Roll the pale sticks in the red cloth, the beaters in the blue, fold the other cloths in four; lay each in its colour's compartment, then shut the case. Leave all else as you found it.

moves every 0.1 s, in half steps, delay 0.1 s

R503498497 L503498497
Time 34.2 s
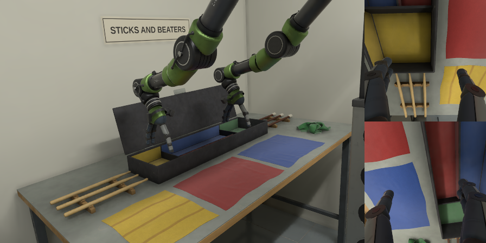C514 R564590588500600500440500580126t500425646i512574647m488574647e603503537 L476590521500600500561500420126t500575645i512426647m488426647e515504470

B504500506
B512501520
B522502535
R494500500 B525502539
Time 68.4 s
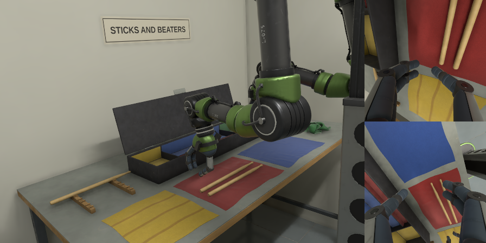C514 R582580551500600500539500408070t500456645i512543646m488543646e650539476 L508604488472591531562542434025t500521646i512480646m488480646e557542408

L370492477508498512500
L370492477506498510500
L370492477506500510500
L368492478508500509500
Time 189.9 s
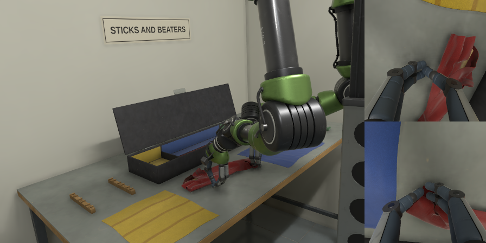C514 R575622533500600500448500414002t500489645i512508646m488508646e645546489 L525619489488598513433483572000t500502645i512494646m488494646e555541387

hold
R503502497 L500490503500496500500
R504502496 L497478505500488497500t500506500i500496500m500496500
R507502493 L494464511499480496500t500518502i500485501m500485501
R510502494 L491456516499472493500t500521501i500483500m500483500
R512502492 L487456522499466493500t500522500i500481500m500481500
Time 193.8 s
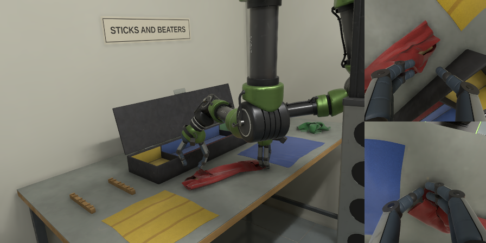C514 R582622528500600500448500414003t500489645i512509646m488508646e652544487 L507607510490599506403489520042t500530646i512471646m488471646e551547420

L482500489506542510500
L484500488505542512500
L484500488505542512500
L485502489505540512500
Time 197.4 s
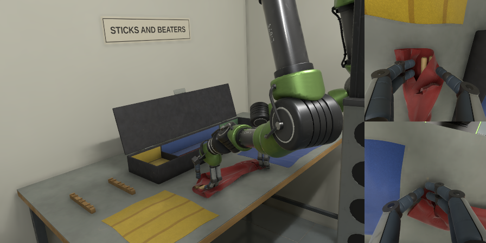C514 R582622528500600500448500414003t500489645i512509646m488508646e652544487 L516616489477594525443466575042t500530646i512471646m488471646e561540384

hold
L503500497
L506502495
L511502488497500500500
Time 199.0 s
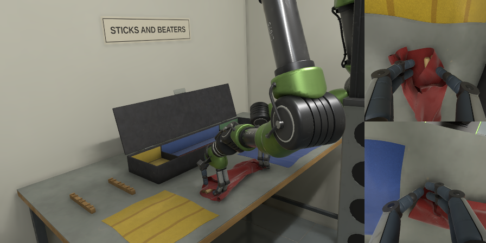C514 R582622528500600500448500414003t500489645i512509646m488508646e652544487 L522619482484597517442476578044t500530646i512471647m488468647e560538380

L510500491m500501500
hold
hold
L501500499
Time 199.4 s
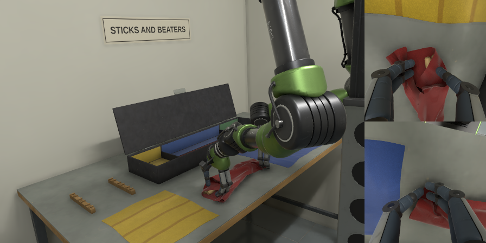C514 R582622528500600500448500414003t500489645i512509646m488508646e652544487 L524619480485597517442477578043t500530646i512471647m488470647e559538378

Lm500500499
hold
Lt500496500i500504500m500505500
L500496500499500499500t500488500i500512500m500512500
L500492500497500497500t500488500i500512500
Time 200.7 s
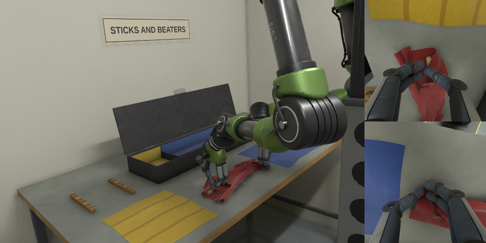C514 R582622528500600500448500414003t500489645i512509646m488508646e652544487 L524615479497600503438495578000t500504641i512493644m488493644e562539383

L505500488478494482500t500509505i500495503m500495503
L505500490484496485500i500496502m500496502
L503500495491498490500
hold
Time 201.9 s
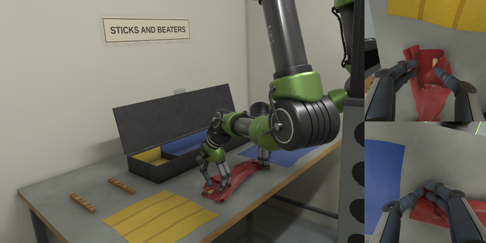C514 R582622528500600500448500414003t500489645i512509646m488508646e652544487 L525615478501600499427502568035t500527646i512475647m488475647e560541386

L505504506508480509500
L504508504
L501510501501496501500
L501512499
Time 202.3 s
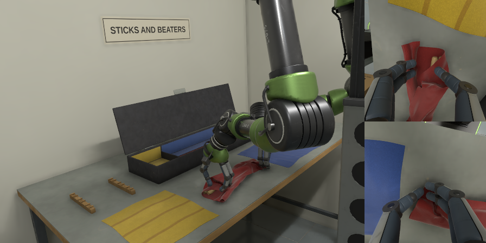C514 R582622528500600500448500414003t500489645i512509646m488508646e652544487 L526616479497600502421497561036t500527646i512474647m488474647e558540385

L501512499
L501512499
L500510500
L500508500
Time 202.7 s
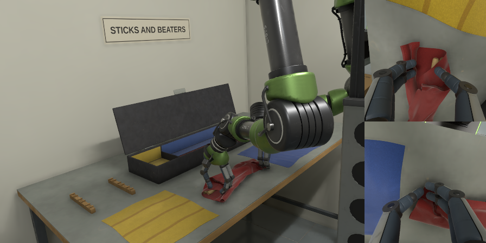C514 R582622528500600500448500414003t500489645i512509646m488508646e652544487 L526618479497600502421496561036t500527646i512474647m488474647e557541385

hold
hold
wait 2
L506500498495500494500t500509500i500492500m500492500
L509500495491500490500t500520499i500483500m500483500
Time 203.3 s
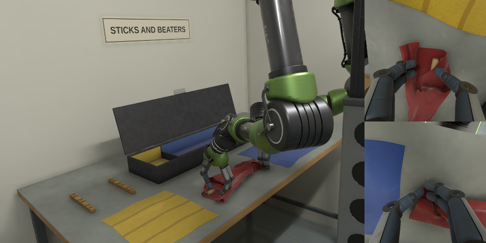C514 R582622528500600500448500414003t500489645i512509646m488508646e652544487 L526619479498600502421497561039t500529646i512473647m488473647e557541386

L510500494489500491500t500531498i500476500m500474500
L507500493492500494500t500536497i500474500m500467499
L507502493t500532496i500476499m500468497
L506504492t500521496i500483499m500483498
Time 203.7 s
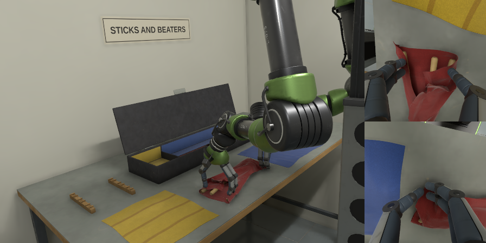C514 R582622528500600500448500414003t500489645i512509646m488508646e652544487 L527618478502600497421503561097t500561644i512449647m488446647e558541387

L506500495t500500501i500495499m500499500
L507498496t500487504i500505501m500508502
L507498496t500476505i500514501m500515503
L507498496503500500500t500493502i500502500m500504501
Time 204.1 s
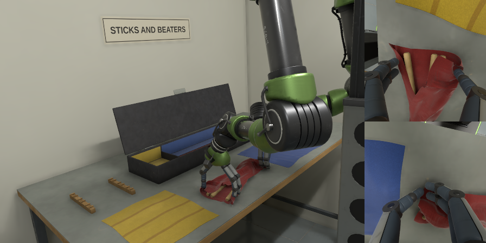C514 R582622528500600500448500414003t500489645i512509646m488508646e653544487 L529619477503600497421504561100t500560645i512444647m488442647e557541386

L506500495t500488502i500508501m500510501
L507500493503500503500t500483500i500513500m500515500
L507502493503500503500t500487500i500510500m500511500
L507502493503500503500t500494499i500506499
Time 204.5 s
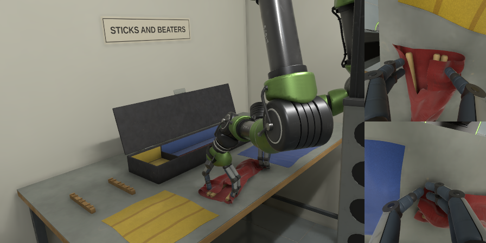C514 R582622528500600500448500414003t500489645i512509646m488508646e653544487 L530619476501600498421502561070t500543647i512456647m488456648e557540384

L507502493503500503500t500496498i500507499m500506499
L509502495504500504500t500497499i500506499
L509502495504500504500
L507502493505500503500t500498500i500504500m500504500
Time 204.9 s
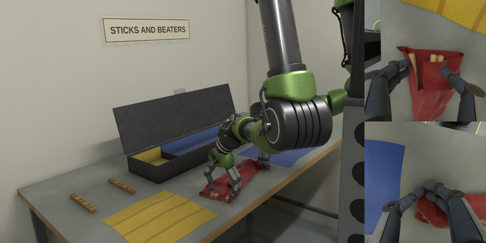C514 R582622528500600500448500414003t500489645i512509646m488508646e653544487 L531619475499600500421500561062t500540645i512461646m488461647e556540383

L507504493505500503500
L507504493505500503500
L506504498504500504500
L503502497i500501500m500501500
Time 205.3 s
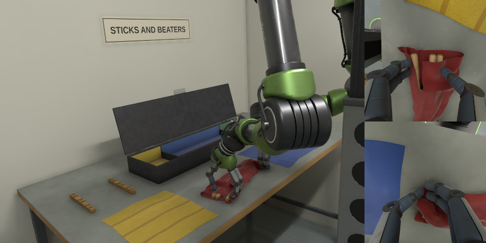C514 R582622528500600500448500414003t500489645i512509646m488508646e653544487 L532620474497600503421496561058t500539645i512464646m488464647e554539380

L501500499t500499500
hold
hold
hold
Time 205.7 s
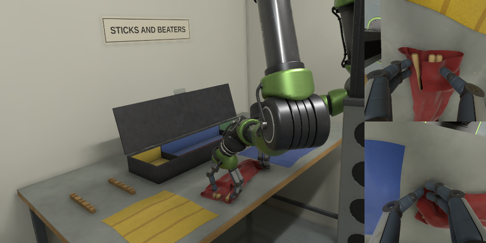C514 R582622528500600500448500414003t500489645i512509646m488508646e653544487 L532620474496600504421495561057t500539645i512465646m488464647e553538380

hold
hold
hold
hold
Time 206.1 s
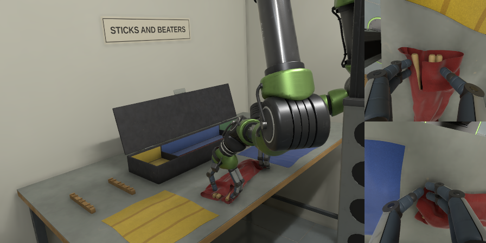C514 R582622528500600500448500414003t500489645i512509646m488508646e653544487 L532620474496600504421495561057t500539645i512465646m488464647e553538380

hold
hold
hold
hold
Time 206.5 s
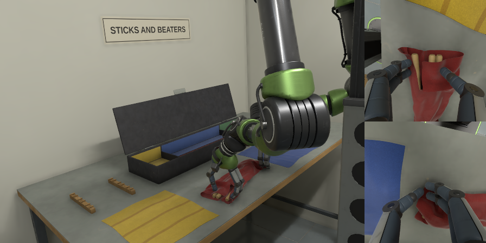C514 R582622528500600500448500414003t500489645i512509646m488508646e653544487 L532620474496600504421495561057t500539645i512465646m488464647e553538380

hold
L501498499t500492499i500505499m500506499
L501496499500498500500t500482497i500514498m500514498
L502492496t500479495i500516497m500516497
L502488496501496501500t500481495i500516497m500516497
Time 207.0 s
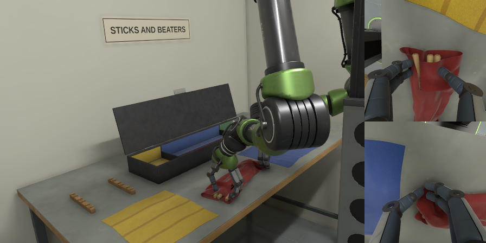C514 R582622528500600500448500414003t500489645i512509646m488508646e653544487 L532619474496600504421495561039t500528644i512472645m488473646e553538379

L503488495501496501500t500484496i500515497m500514497
L502486496501494501500t500488497i500513498m500512497
L503488495503494500500t500490498i500511498m500511498
L503488495504494502500t500491498i500510498m500510498
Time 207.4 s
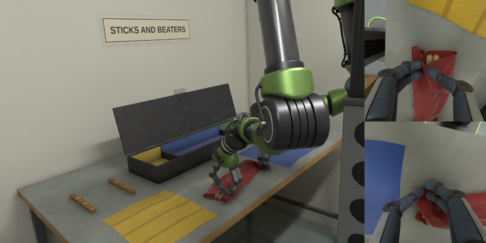C514 R582622528500600500448500414003t500489645i512509646m488508646e653544487 L532618473496600504419494559006t500511639i512488642m488487643e553538378

L503492492504492502500t500492498i500509498m500509498
L504494489503492503500t500492497i500508498m500508498
L504498489501492501500t500510506i500492504m500493504
Lt500502503i500498502m500498502
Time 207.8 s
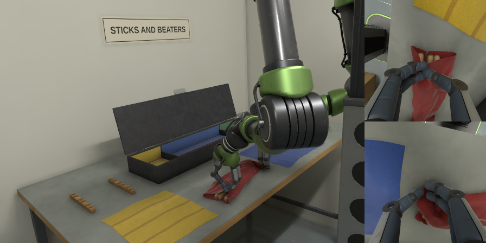C514 R582622528500600500448500414003t500489645i512509646m488508646e653544487 L533616472494600506417492555000t500503638i512496642m488496642e551537376

Lt500511506i500490504m500490504
Lm500493503
R500500500 Lt500507503
hold
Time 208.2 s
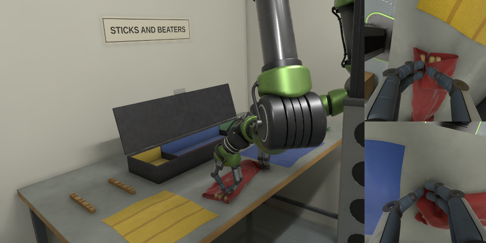C514 R582622528500600500448500414003t500489645i512509646m488508646e653544487 L533616471494600506416492554009t500514645i512487646m488487646e550537376

Li500499501
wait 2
L499498501503498503500t500502500i500498500m500498500
L496498501508498506500
L492496499512496511500t500502500
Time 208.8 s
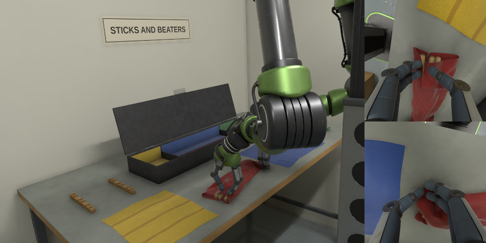C514 R582622528500600500448500414003t500489645i512509646m488508646e652544487 L533616471493600507416491553014t500516645i512485647m488485647e550537376

L490496501516496512500
L490498501518494514500
L490500501515494514500
L492504499511496509500
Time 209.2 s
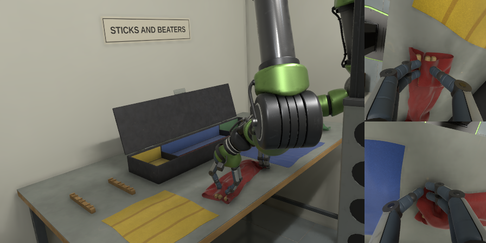C514 R582622528500600500448500414003t500488645i512509646m488508646e652544487 L531615472486598516415480549017t500517645i512483647m488484647e547535373

L497506500505498506500
L500510500
L503510500
L506508498
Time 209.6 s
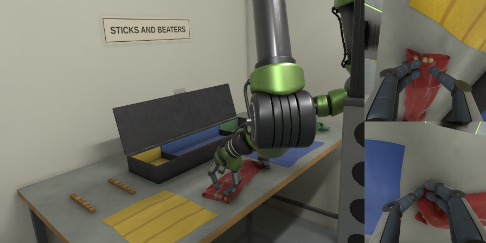C514 R582622528500600500448500414003t500488645i512509647m488508646e652544487 L530616472482597519416475547017t500517645i512483647m488484647e545535374

L510504494
L513502491
L515502490
L515502492
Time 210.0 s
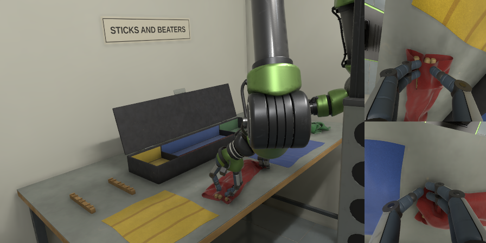C514 R582622528500600500448500414003t500488645i512509647m488508646e652544487 L532617471482597519416475547016t500517645i512484646m488484647e543535374

L515504492
L515504492i500498501
L515506492
L513506491499500499500i500496501
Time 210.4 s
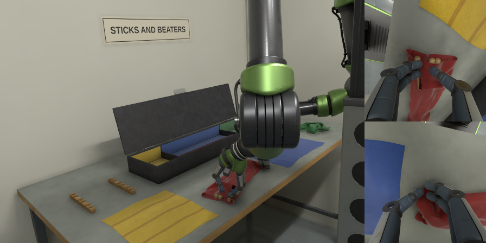C514 R582622528500600500448500414003t500488645i512509647m488508646e652544487 L534618470482597519416475547015t500517645i512486646m488485646e540535374

L512508492496500496500i500495502m500498501
L510510494495500494500m500497501
L510512496492500491500i500494503m500495502
L509512498489500491500i500497501
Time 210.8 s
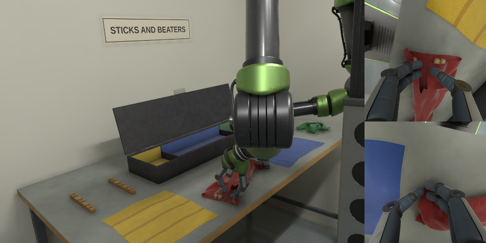C514 R582622528500600500448500414003t500488645i512509646m488508646e652544487 L536618468484597517415477548015t500517645i512485646m488486646e538535374

L506510498487500488500
L506510498487500488500
L503508497489500491500i500497501m500495501
Lm500495502
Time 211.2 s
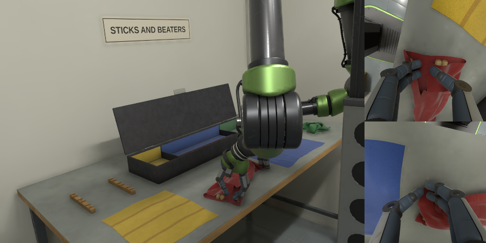C514 R582622528500600500448500414003t500488645i512509647m488508646e652544487 L537620468491599510414487549015t500517645i512484647m488486646e543536375

L500504500497500497500m500495501
Lm500495502
L500502500i500500499
Li500501499
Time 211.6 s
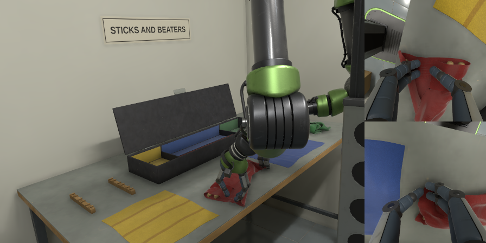C514 R582622528500600500448500414003t500488645i512509647m488508646e652544487 L537620468493599508414490549018t500517645i512482647m488482647e544536375

hold
Li500501500
Lm500499500
hold
hold
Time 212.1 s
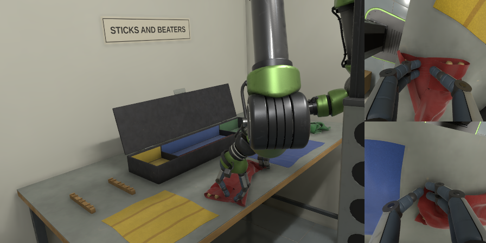C514 R582622528500600500448500414003t500488645i512509647m488508646e652544487 L537620468493599508414490549018t500517645i512483647m488482647e544536375

Lm500499500
hold
Lm500499500
Lm500499500
Lm500501500
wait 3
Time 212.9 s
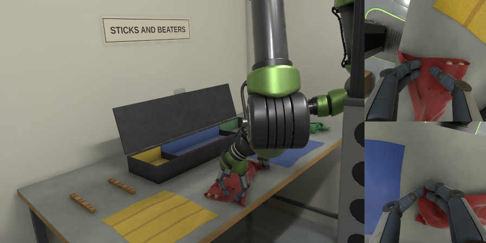C514 R582622528500600500448500414003t500488645i512509647m488508646e652544487 L537621468493599508414490549017t500517645i512483647m488483647e544536375

hold
L500496500497502500500
L499496496495504497500
L495494494492506494500
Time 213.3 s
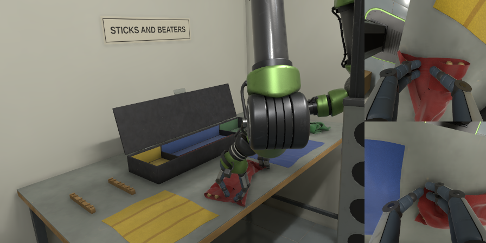C514 R582622528500600500448500414003t500488645i512509647m488508646e652544487 L537620468493599508414490550017t500517645i512483647m488484647e544536375

L495498491491506492500
L492498491491508492500
L494500490491506492500
L492502491492506491500
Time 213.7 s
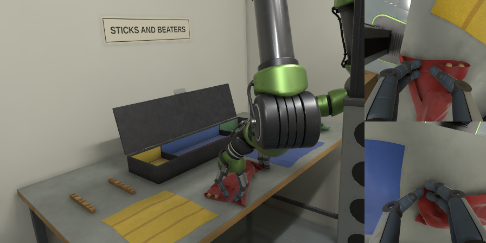C514 R582622528500600500448500414003t500488645i512509647m488509646e652544487 L536620466498600502416497554017t500517645i512483647m488483647e550536375

L496504493493504493500
L497506497495502494500
L500506497
L500506500497500497500
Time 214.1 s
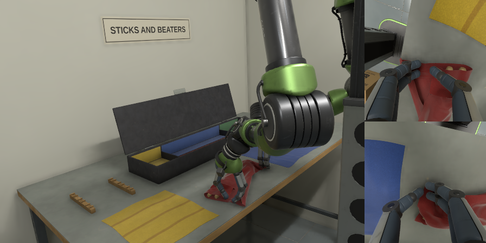C514 R582622528500600500448500414003t500488645i512509647m488509646e652544487 L535621465502600498417503555017t500517645i512483647m488483647e553536375

hold
hold
hold
hold
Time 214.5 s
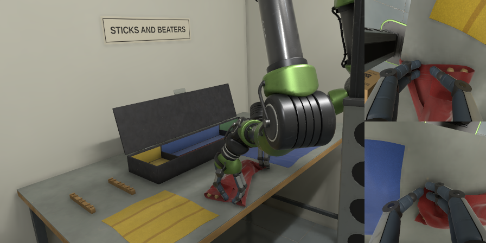C514 R582622528500600500448500414003t500488645i512509647m488509646e652544487 L535621465503600497417504555017t500517646i512483647m488483647e554537376

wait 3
Lt500501501
hold
L501502499
hold
hold
Lt500510500
Lt500521501
Lt500528503
Lt500529502
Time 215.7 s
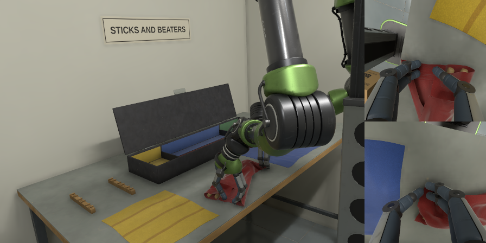C514 R582622528500600500448500414003t500488645i512509647m488509646e652544487 L536621465503600497417504555027t500528646i512483647m488483647e553537376

Lt500531499
Lt500531496
Lt500527494
Lt500507498
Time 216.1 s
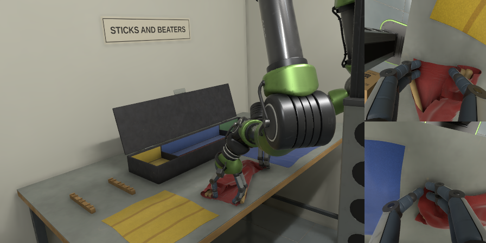C514 R582622528500600500448500414003t500488645i512509647m488509646e652544487 L536621465503600497417504555061t500562646i512483647m488484647e553536375

L500500500t500495500
Lt500490502
hold
Lt500496501
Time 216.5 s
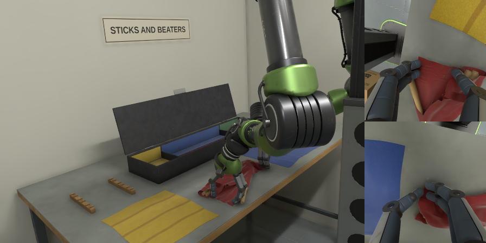C514 R582622528500600500448500414003t500488645i512509647m488509646e652544487 L535621465503600497417504555062t500562645i512483647m488484647e554537376

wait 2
L501494499
L503488500500498500500
L503482500
L501482501501498501500t500499500
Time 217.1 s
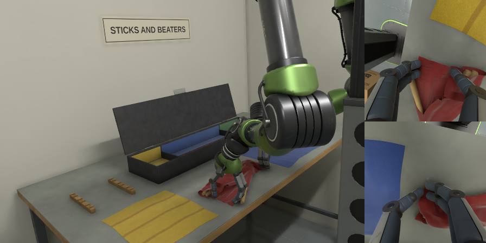C514 R582622528500600500448500414003t500488645i512509647m488509646e652544487 L536620465503600497417504555059t500559645i512483647m488484647e553536375

hold
L501494501
hold
hold
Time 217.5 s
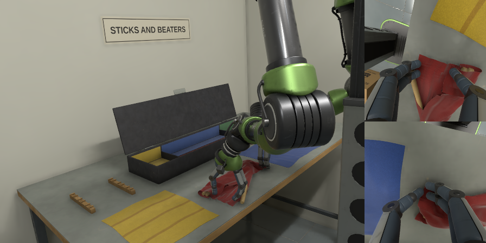C514 R582622528500600500448500414003t500488645i512509647m488509646e652544487 L536618465503600498416503555058t500559645i512483647m488484647e553536375

hold
L506496500501496501500t500495500i500497500m500496500
L510492502503494503500t500488500
L517488507504490504500t500488500m500497500
L522486510504488504500t500488500
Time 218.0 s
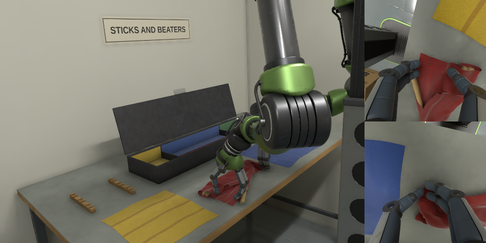C514 R582622528500600500448500414003t500488645i512509647m488509646e652544487 L537617466501600499415501552052t500549645i512481647m488480647e550536375

L528490513504486504500t500488500
L529496514505484506500t500488500
L530502516507482505500t500488500
L530502516507482505500t500488500
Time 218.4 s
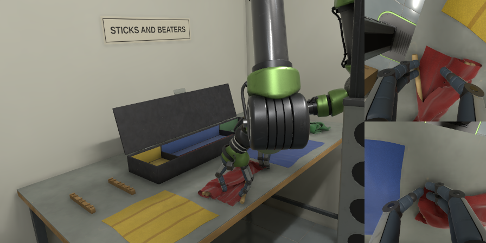C514 R582622528500600500448500414003t500488645i512509647m488509646e652544487 L542616468498600502410497544038t500536645i512480647m488480647e543537378

L530502516507482505500t500488500
L530502516505482503500t500494500
L525504513504484504500t500494498i500505498m500505498
L519502510503488503500t500497500i500499500m500499500
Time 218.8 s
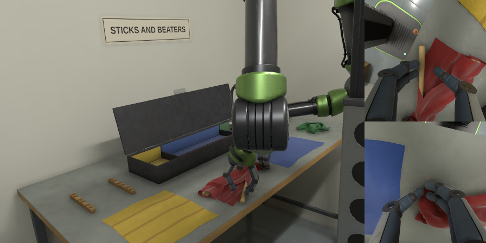C514 R582622528500600500448500414003t500488645i512509647m488509646e652544487 L546617471495600506406493534027t500525645i512481646m488481646e538539383

L512500508t500495499i500503499m500503499
Lt500490497i500507498m500507498
L503500500t500499501i500498501m500498501
hold
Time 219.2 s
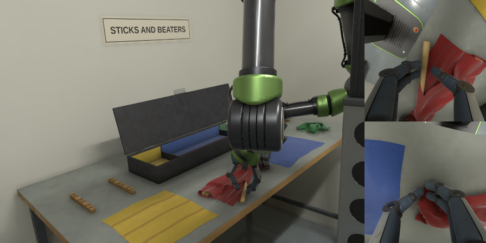C514 R582622528500600499448499414003t500488645i512509647m488509646e652544487 L548617472494600506405492531015t500517643i512485645m488485645e538540385

Lt500504502
hold
L499506496i500499500m500499500
L496512493
L495516491
